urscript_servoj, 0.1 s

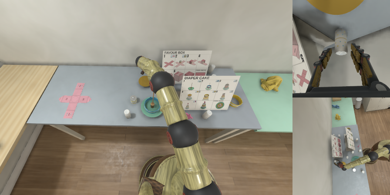R joints -37 67 3 52 126 -41 -91, 863 434 961, 66 -18 -73, 26 97 -1, 62. Torso joints 303. Base. Camera 47 222 1779, 49 17 -85, 33 -94 0
servoj([-0.6385, 1.1668, 0.0586, 0.9118, 2.1958, -0.7209, -1.5932])
rq_move(135)
set_torso([0.303])
set_base([0.000, 0.000, 0.0000])

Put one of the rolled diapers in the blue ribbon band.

servoj([-0.6285, 1.2097, 0.0493, 0.8707, 2.1944, -0.7158, -1.6011])
rq_move(212)
set_base([0.000, 0.000, 0.0001])
